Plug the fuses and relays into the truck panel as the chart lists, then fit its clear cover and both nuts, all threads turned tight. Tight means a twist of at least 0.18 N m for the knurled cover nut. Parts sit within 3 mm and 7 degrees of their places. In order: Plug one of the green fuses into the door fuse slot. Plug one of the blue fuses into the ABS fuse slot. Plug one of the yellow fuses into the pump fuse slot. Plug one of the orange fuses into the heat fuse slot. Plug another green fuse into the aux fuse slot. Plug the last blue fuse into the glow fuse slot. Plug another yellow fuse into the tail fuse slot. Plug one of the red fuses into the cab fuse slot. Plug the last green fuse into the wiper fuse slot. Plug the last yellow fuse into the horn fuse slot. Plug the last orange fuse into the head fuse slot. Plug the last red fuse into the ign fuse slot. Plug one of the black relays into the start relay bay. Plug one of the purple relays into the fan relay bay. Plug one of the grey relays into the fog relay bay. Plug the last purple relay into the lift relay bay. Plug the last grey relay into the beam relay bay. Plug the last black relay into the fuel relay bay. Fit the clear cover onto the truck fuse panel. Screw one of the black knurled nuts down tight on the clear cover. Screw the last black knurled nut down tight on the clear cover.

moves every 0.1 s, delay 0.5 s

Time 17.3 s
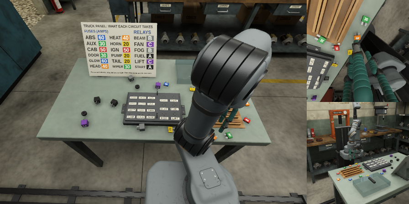C554 R571637319499599485593496464046e531541293 E502554

R511517500502506499500
R503509501
R501503501
hold
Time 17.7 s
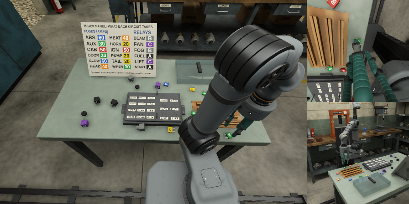C554 R590646318499600497573498432046e543541299 E502554

hold
R500505500
R500510500
R500515500
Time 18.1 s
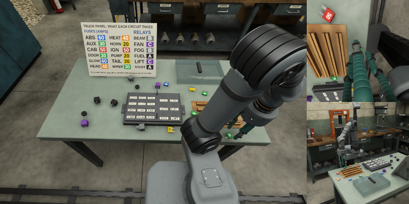C554 R595652318500600500567500426046e551542302 E502554

R500516500
R500513500
R500508500
R500504500
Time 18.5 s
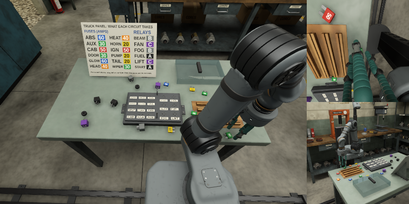C554 R595654318500600500567500426046e552542302 E502554

hold
hold
R500502500500500500490
R500502500500500500490
